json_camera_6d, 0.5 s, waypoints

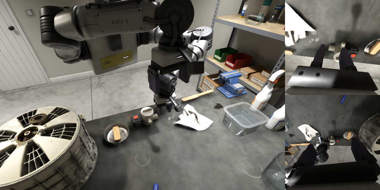R 79 -38 408, 5 78 63, -88 33 -34, 94. L 110 75 725, 5 78 63, -96 22 -20, 40. Base. Camera 1468, -5 -78 -63
{"right": {"position": [0.079, -0.038, 0.408], "rotation": [0.469, 0.535, -0.703, -0.882, 0.328, -0.339], "gripper": 0.094}, "left": {"position": [0.110, 0.075, 0.725], "rotation": [0.289, 0.591, -0.753, -0.956, 0.216, -0.197], "gripper": 0.040}, "base": [0.000, 0.000, 0.000]}

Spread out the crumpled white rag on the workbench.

{"right": {"position": [0.110, 0.040, 0.528], "rotation": [0.058, 0.622, -0.781, -0.997, 0.072, -0.017], "gripper": 0.064}, "left": {"position": [0.260, 0.065, 0.745], "rotation": [0.346, 0.575, -0.741, -0.937, 0.254, -0.239], "gripper": 0.037}, "base": [0.000, 0.000, 0.000]}
